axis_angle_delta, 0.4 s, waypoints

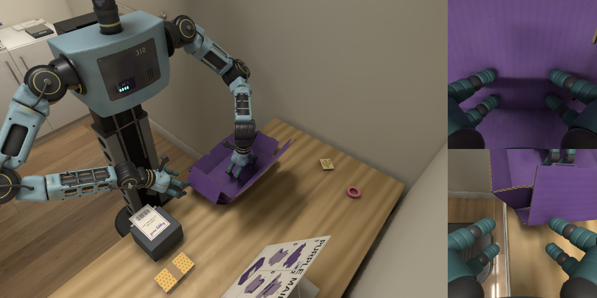R 319 -32 61, 21 72 -67, 97 -9 20, 60, tips 19 -38 120, 19 38 120, -19 38 120, -19 -38 120. L 416 190 6, 0 0 -100, -7 100 0, 60, tips 19 38 119, 19 -38 119, -19 -38 119, -19 38 119. Base. Camera 864 -390 865, -49 52 -70, 73 68 0

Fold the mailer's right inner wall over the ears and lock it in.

right position: 0.3 0.2 0.0; rotation: -0.67 0.75 0.01 0.1; gripper: 6.0; thumb: 0.0 0.0 0.0; index: 0.0 0.0 0.0; middle: 0.0 0.0 0.0; ring: 0.0 -0.1 0.1
left position: -0.1 0.1 -1.0; rotation: -0.68 0.66 0.32 0.3; gripper: 6.0; thumb: 0.0 0.0 0.2; index: 0.0 0.0 0.2; middle: 0.0 0.0 0.2; ring: 0.0 0.0 0.2
base: 0.0 0.0 0.0
